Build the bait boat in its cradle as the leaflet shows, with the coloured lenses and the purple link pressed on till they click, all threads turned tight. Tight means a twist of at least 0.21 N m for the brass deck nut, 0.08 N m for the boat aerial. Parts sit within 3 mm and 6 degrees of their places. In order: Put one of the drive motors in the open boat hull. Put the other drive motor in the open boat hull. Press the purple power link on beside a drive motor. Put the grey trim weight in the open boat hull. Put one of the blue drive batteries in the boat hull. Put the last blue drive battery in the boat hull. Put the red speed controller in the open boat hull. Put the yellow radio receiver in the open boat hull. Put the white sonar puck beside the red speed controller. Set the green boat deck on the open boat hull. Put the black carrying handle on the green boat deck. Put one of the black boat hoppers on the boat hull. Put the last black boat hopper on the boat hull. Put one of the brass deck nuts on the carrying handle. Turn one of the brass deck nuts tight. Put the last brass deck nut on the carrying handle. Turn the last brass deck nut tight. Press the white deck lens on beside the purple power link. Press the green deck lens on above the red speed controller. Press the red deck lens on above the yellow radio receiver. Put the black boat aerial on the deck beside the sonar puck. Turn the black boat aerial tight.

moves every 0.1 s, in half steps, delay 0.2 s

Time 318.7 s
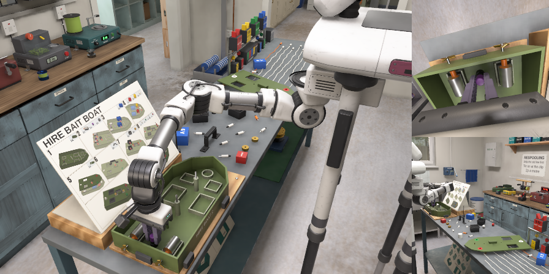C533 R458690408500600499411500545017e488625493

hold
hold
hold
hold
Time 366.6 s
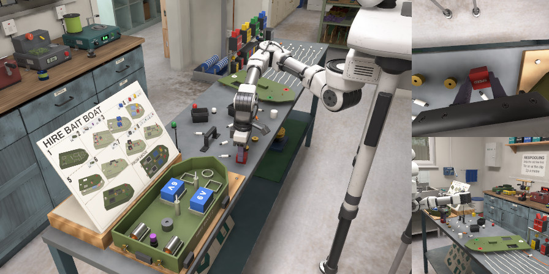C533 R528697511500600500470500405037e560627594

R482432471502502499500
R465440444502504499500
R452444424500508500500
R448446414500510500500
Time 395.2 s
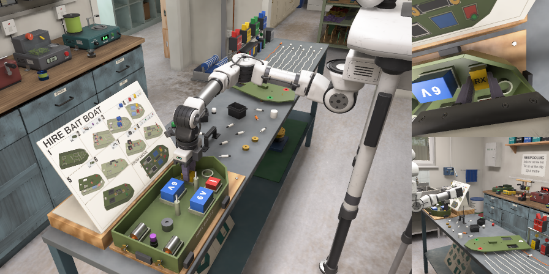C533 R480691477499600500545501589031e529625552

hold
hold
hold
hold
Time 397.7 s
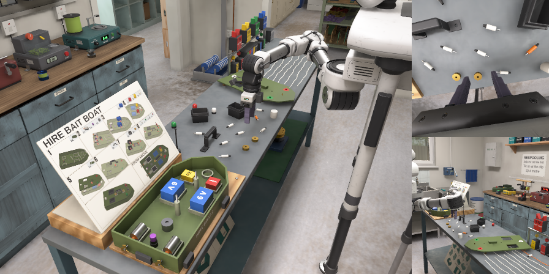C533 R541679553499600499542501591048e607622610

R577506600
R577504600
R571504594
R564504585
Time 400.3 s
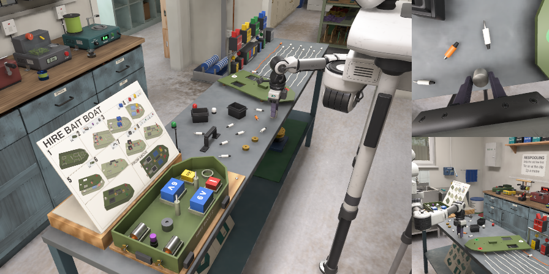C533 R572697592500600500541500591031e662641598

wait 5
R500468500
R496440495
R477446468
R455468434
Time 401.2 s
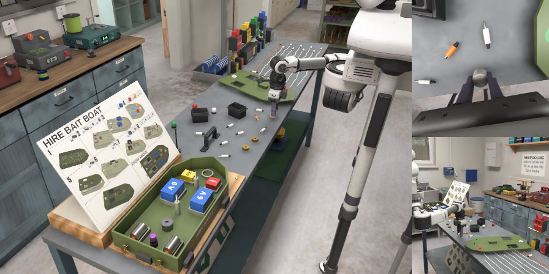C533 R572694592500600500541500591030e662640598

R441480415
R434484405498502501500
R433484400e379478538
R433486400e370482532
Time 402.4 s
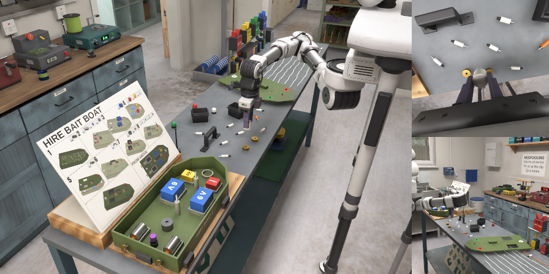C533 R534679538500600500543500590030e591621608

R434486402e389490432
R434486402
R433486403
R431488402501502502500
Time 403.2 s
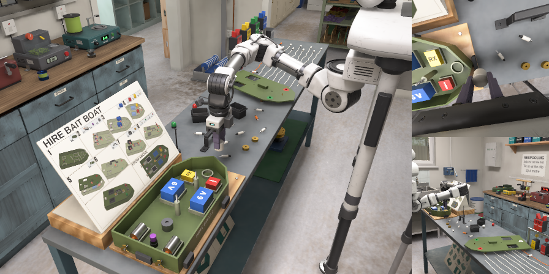C533 R505674495500600501545499589030e545614575

R477556472
R491548491
R498528501
R501510502
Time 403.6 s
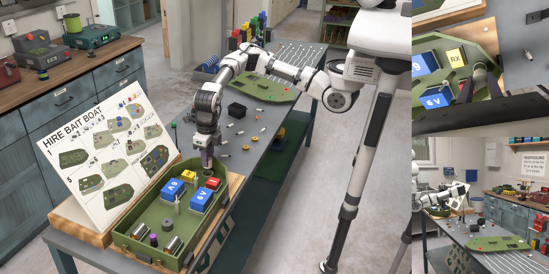C533 R496682483500600500545500589030e535619563

hold
hold
hold
R501506502
R502514503501500502500
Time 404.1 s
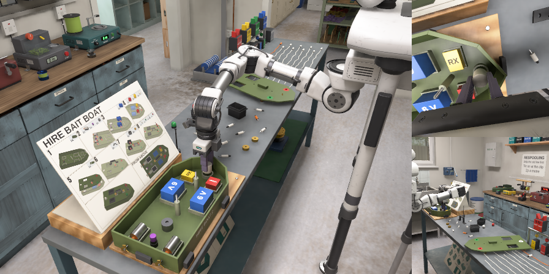C533 R496686483500600500545500589030e535621563

R501516502
R500512500
R500508500
hold
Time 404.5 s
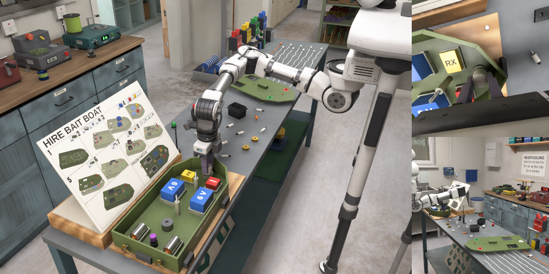C533 R496688483499600500545500589030e535621563

hold
hold
R500506500
R500512500e497514500
R500512500
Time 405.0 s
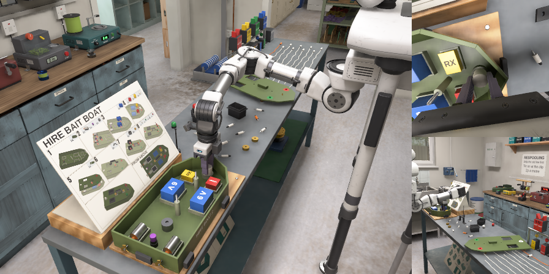C533 R496689483499600500545500589030e535622563

R500508500500500500510
R500504500
hold
hold
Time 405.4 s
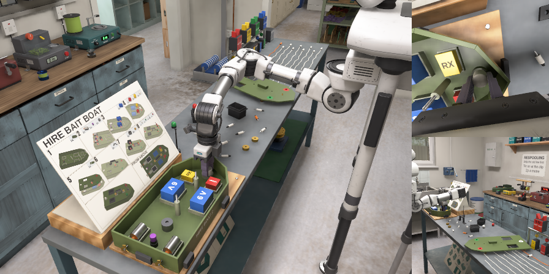C533 R496691483499600500545500589030e535624564

hold
hold
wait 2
R500472500
R500440503
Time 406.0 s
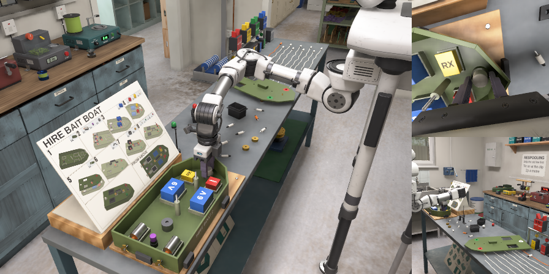C533 R496691483499600500545500589040e534624563

R505418516500498500500
R512414533500496500500
R528442569499492498500
R541476604499486498500
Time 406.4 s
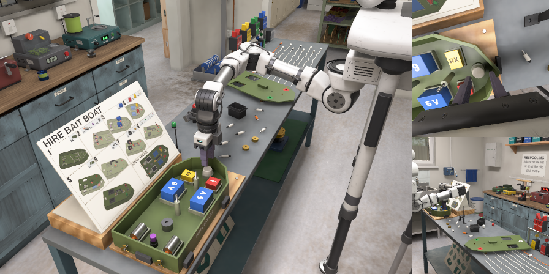C533 R497678485499600500544500590040e536619565

R548496621500482500500e578508601
R548502621502480499532e585516597
R549504620502480499500
R549506622499478498500
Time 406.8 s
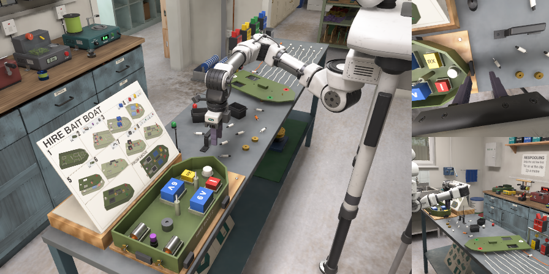C533 R506673507499600500535501594040e550615582

R549504622499476498500
R548504621502474499500
R548506621502472499500e613528554
R548506621500472500500e617536546
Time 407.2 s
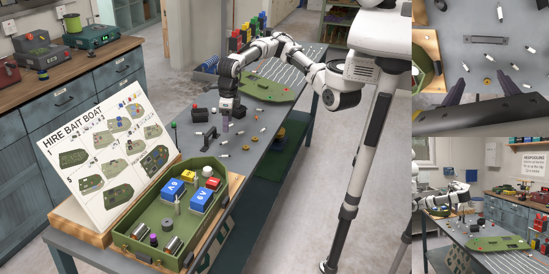C533 R517674533499600500518501598072e572620600

R548504621500472500500e616532534
R549504620502472499500e614528524
R549504620502470499500
R548506621502470499500
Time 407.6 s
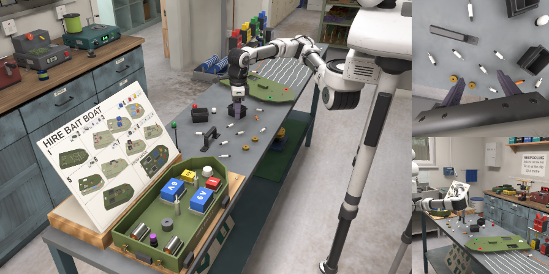C533 R527675559499600500497500600072e598626610

R548506621500470500500e596508497
R548506621500470500500e592488490
R548504621502472499500
R548504621502472499500
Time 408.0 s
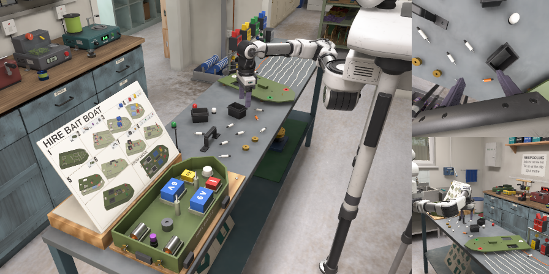C533 R538676585499600499475500597072e621631612

R548506621500472500500
R549506620500474500500
R549504620502474499500
R548504621502476499500
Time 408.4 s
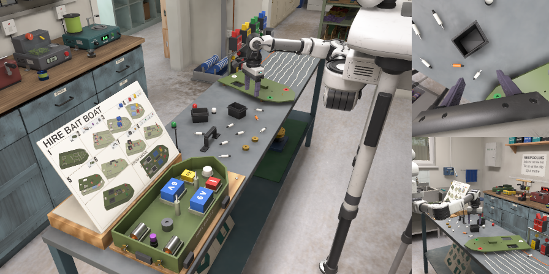C533 R549677611499600499456500590072e637632609

R548506621502478499500
R547506619500480500500
R544504612500482500500
R539504602502484499500
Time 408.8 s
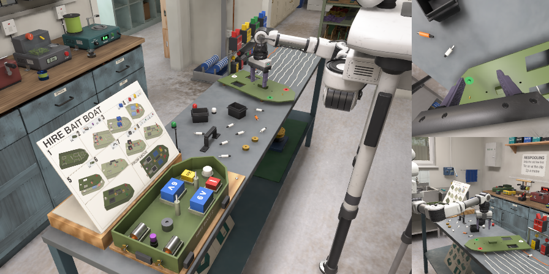C533 R560678637500600499441500581072e643633607

R531504581502490499500
R521502556503494500500
R508500529503496500500
hold
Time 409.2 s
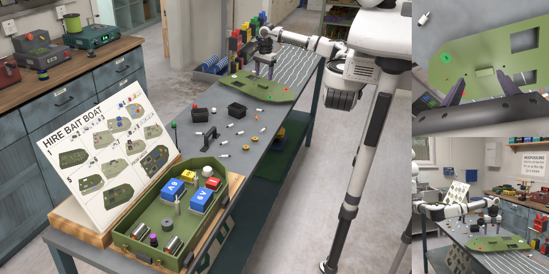C533 R568678657500600499434501575072e642633608

hold
hold
R500520500
R498540501
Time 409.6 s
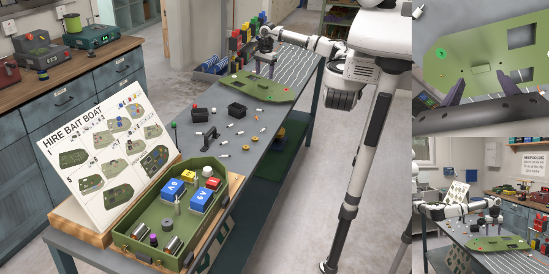C533 R569678659500600500433500574072e641633608

R497552500
R497554500e501534502
R500546500
R500536500
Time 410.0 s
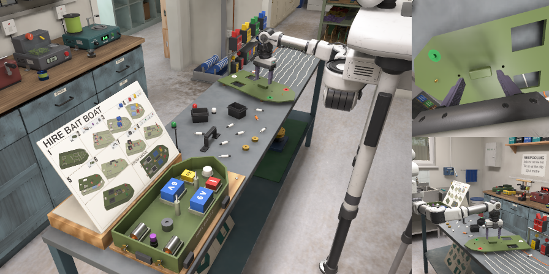C533 R568687660500600500433500574072e641636608

R500518500
hold
hold
R500500500500500500460
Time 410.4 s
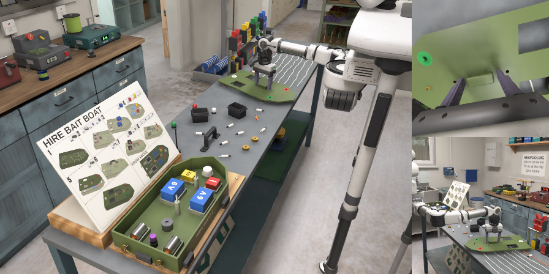C533 R569693660500600500433500574072e641641608

R500500500500500500460
R500500500500500500460
R500500500500500500460
R500500500500500500490
R500500500500500500490
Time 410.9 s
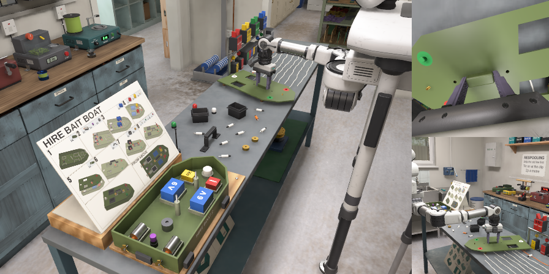C533 R569693660500600500433500574056e641641608

R500500500500500500490
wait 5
R500468500
R500436500
R498406501
R500390500
R501376502e488420497
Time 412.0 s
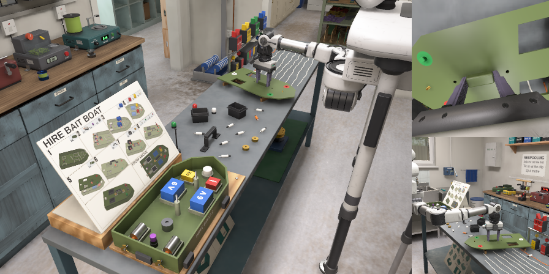C533 R568687660500600500433500574056e641638608

R501370502e487406489
R502368499e484398485
R500376490e486414481
R498408452501492502500e510446480
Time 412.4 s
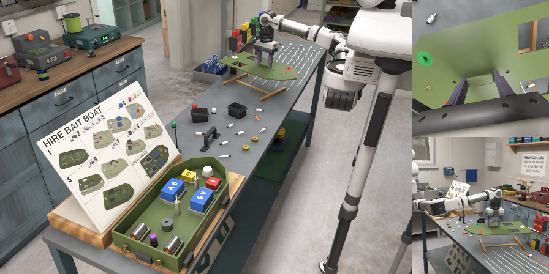C533 R569662660500600500433500574056e639622607

R494448410500482500500e535468477
R491484385500476500500
R487508376500472500500
R483518374498468501500
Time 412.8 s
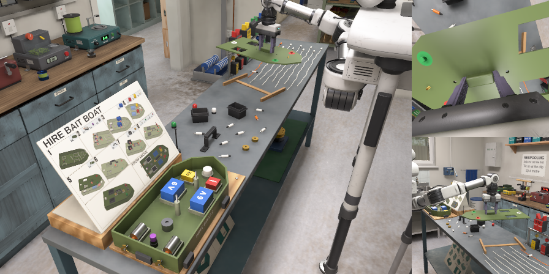C533 R568642649500600500428500570056e640608602

R479518375498464501500
R476518374498460501500
R470518373498458501500
R467520376498456501500
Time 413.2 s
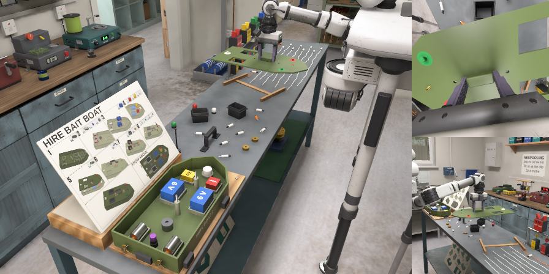C533 R564645623500600500414500551056e648609600

R465520377500454500500
R464518375500452500500
R461518375498452501500
R458518377498452501500e430494519
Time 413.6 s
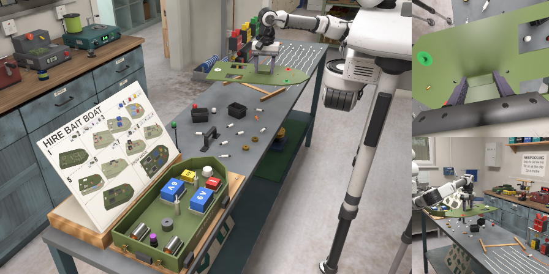C533 R557650596501600500402501521056e644610602

R455520377498452501500e416490516
R454520378500450503500e396494513
R452520379498450501500e380510515
R449518379498452501500
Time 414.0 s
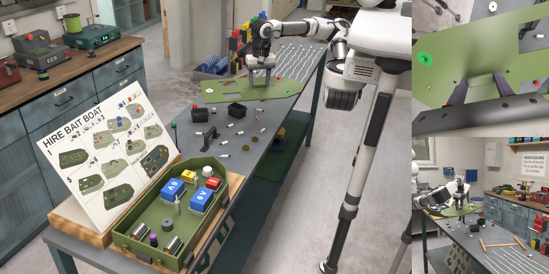C533 R549654570501600501401501485056e629609606

R449520379498454501500
R451518380498454501500
R451518380498456501500
R449518379498458501500
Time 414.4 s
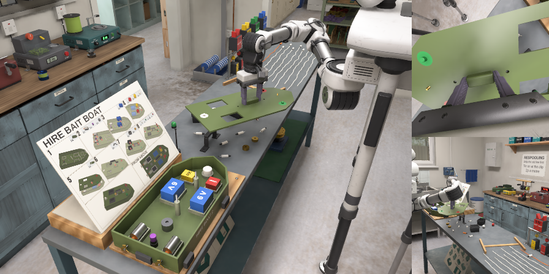C533 R538658545501600501413502451056e602608606

R449520379498460501500
R449520379500464503500
R452520379497466502500
R455518387497470502500
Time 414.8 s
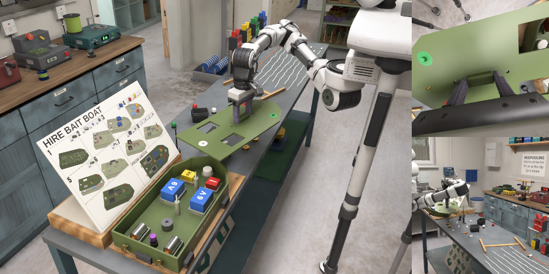C533 R527663520502600502432502426056e572607596

R458516397498476501500
R466514419498484501500
R476512443498490501500
R489508471
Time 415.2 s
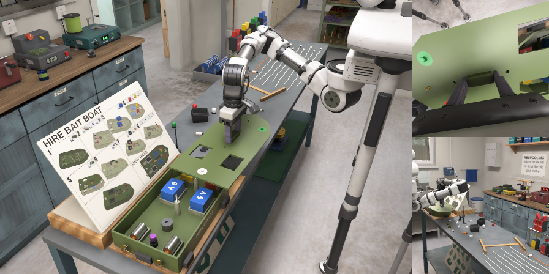C533 R517667496501600502450502413056e550608578

R496502491498498501500
hold
hold
hold
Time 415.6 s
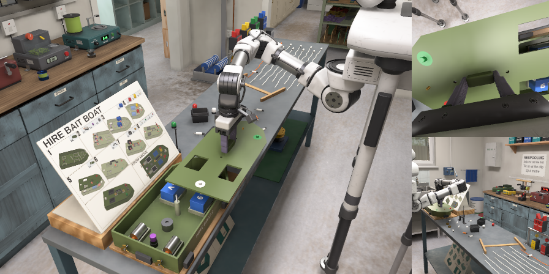C533 R514669488500600501454501411056e544609572

B500504500
B500511501
R500498497 B500520501
B500527501
B500533501
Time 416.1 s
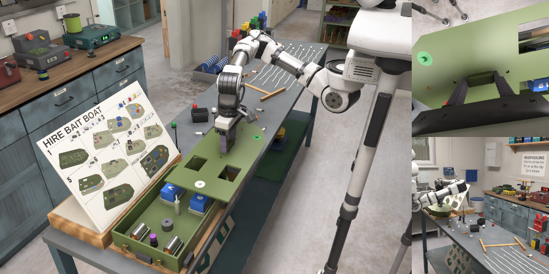C533 R513669487500600501454501411056e543609570

B499536502
B499538502
B499538502
B500537502
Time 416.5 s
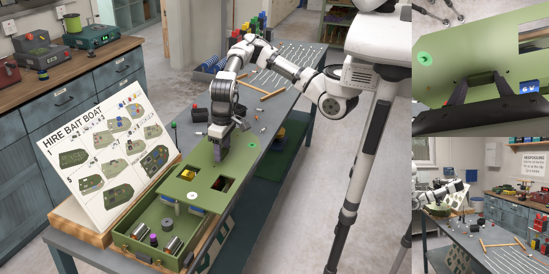C533 R507669474500600501455501411056e537609558

B500533502
B500527501
R501498502498500501500 B500521501
B500513500
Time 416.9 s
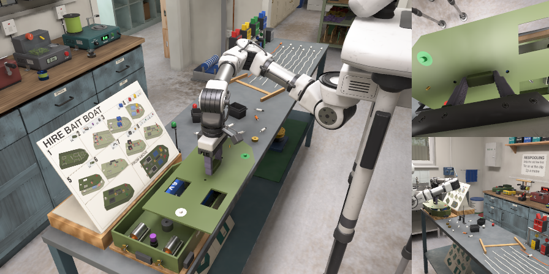C533 R500669459500600501455501411056e530609543

hold
hold
hold
hold
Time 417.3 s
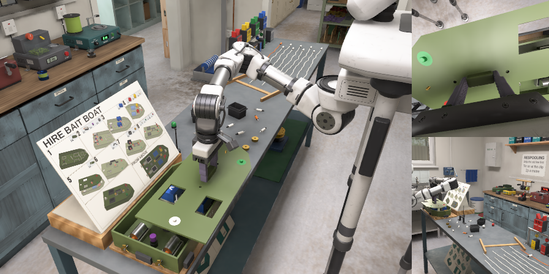C533 R497669453500600501455501411056e527609537

hold
hold
R500496500
hold
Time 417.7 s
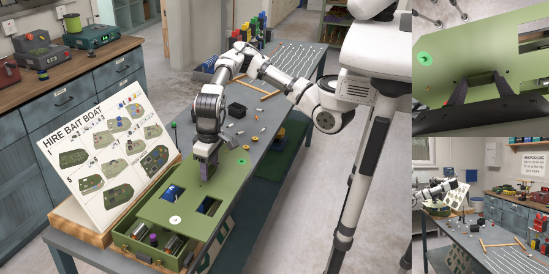C533 R498669453500600501455501411056e527609538

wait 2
R480498497
R458498493
R446498490
R441498491
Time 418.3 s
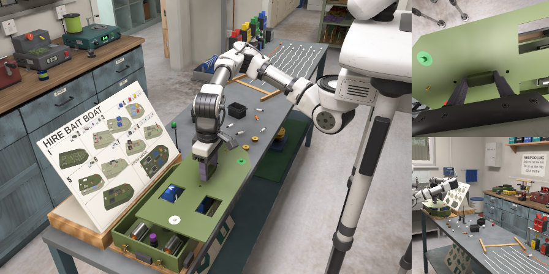C533 R496669453500600501455501411056e527609537

R443502492
R448508493
R468516493
R488522497
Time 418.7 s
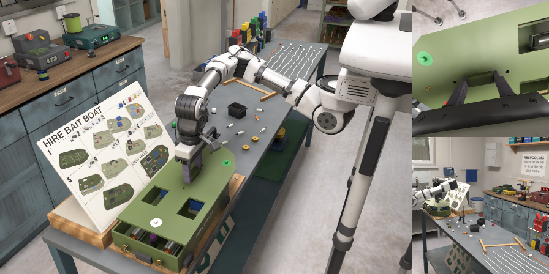C533 R484669451500600501455501411056e522611532

R497518500
R500512500
R500506500
hold
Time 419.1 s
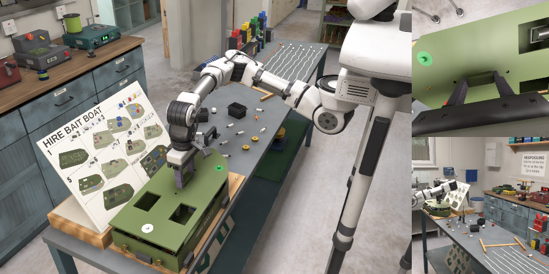C533 R479673451500600501455501411056e520614530

R501508502
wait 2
R501498502
R501492502
R500490500
hold
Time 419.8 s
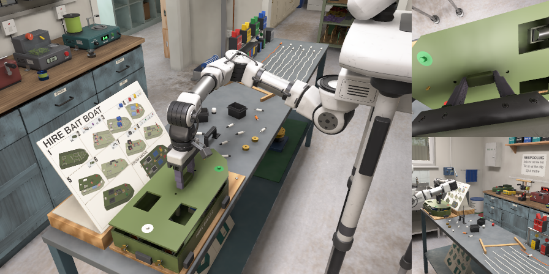C533 R480673451500600501455500411056e520614530

hold
hold
R502498499500502500500
R502502499
R502506499
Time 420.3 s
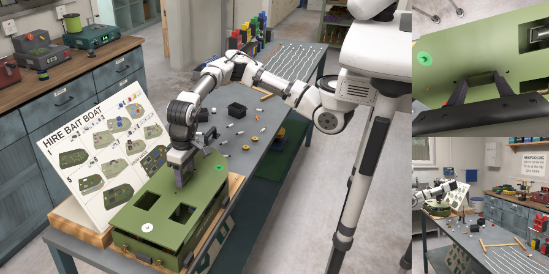C533 R479672451500600501455501411056e520613530

R500508500
R501506502
hold
hold
